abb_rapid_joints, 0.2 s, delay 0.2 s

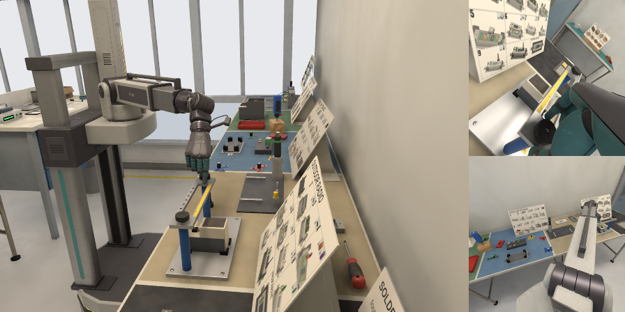R joints 41 91 124 -26 -65 47, 531 -502 166, -1 1 -100, 13 -99 -1, 24, tips 15 17 122, 15 78 123, 7 35 85, -8 31 77, -18 31 68. Torso joints 678. Base. Camera 771 -1475 587, -14 93 -34, 99 14 -3
MoveAbsJ [41.0,90.9,123.7,-26.2,-64.9,47.0], vmax, fine, tool0;
g_MoveTo 24.0;
Set_thumb [15.2,17.5,122.3];
Set_index [15.1,77.6,123.1];
Set_middle [6.6,35.3,85.0];
Set_ring [-8.4,30.7,76.8];
Set_little [-17.6,31.0,68.3];
Set_torso [678.3];
Set_base [0.0,0.0,0.0];

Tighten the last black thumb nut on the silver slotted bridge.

MoveAbsJ [50.5,90.9,115.5,14.3,-56.8,-23.9], vmax, fine, tool0;
g_MoveTo 23.9;
Set_thumb [15.4,17.9,122.3];
Set_index [15.0,77.5,123.1];
Set_middle [6.5,36.1,86.8];
Set_ring [-8.4,31.4,78.2];
Set_little [-17.6,32.1,69.5];
Set_base [0.0,0.2,0.0];
